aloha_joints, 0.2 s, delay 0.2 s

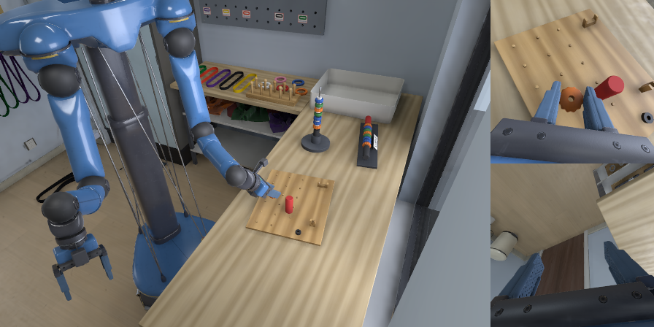R joints 23 20 110 0 -108 -23, 549 -417 241, 35 -15 -93, 3 99 -15, 94. L joints -12 9 87 -45 -96 -93, 510 284 84, 12 69 -71, 98 -18 0, 36. Torso joints 716. Base. Camera 1205 -366 1003, -62 47 -63, 64 77 -6
[-0.210, 0.150, 1.525, -0.786, -1.669, -1.623, 0.39, 0.408, 0.349, 1.923, 0.003, -1.885, -0.405, 1.00, 0.716, 0.000, 0.000, 0.000]

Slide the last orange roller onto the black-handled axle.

[-0.047, 0.064, 1.854, -0.790, -1.727, -1.910, 0.28, 0.408, 0.350, 1.922, 0.003, -1.884, -0.405, 1.00, 0.716, 0.000, 0.000, 0.000]
